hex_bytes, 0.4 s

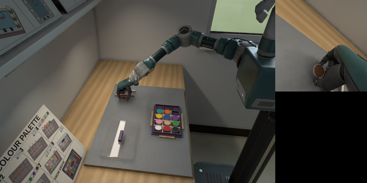R -76 762 1024, 0 100 0, -99 0 13, 18, tips 15 24 124, 15 70 125, 7 44 73, -10 41 65, -21 40 59. Base. Camera 798, 1 57 82, 100 -1 0

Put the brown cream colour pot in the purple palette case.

808800797800800800F9B8028517E48077B47E58018017DD8017FF7DF80A8087DF800800800
